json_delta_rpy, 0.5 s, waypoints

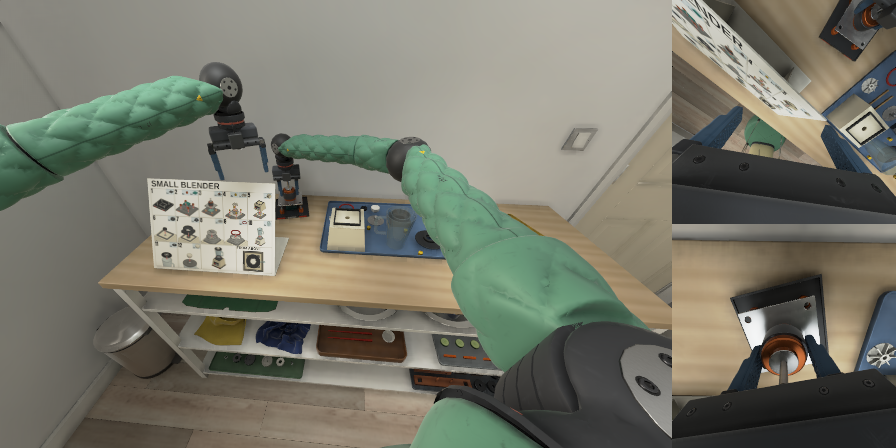R 1022 -223 92, 0 0 -100, -27 -96 0, 57. L 797 -56 321, 0 0 -100, 0 -100 0, 110. Base. Camera 148 -39 597, 71 -34 -62, -42 -91 0

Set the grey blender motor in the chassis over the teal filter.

{"right": {"position": {"x": 1.2, "y": -1.8, "z": 0.8}, "rotation": {"roll": -0.1, "pitch": 0.1, "yaw": 0.0}, "grip": 0.49}, "left": {"position": {"x": 0.9, "y": -0.1, "z": -0.8}}}
